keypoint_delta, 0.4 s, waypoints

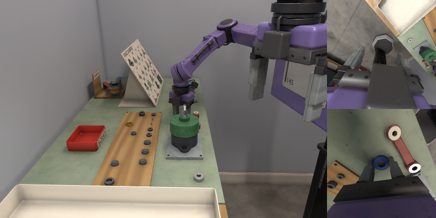R 64 495 1006, 0 100 0, 84 0 -55, 43. L 190 167 395, 0 100 0, -51 0 86, 94. Base. Camera 500, -1 41 91, 100 3 0

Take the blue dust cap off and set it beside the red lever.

R500501500488500508512500492 L500500500 B500500500
